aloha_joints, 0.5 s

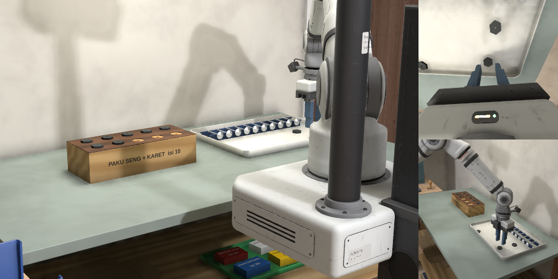R joints 39 48 87 0 46 -46, 538 -381 52, 0 1 -100, 12 -99 -1, 31. Torso joints 574. Base. Camera -813 948 506, 78 -56 -26, -58 -81 0
[0.674, 0.831, 1.511, 0.004, 0.807, -0.797, 0.28, 0.574, 0.000, 0.000, 0.000]

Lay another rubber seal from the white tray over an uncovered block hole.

[0.673, 0.843, 1.515, 0.002, 0.789, -0.793, 0.28, 0.574, 0.000, 0.000, 0.000]
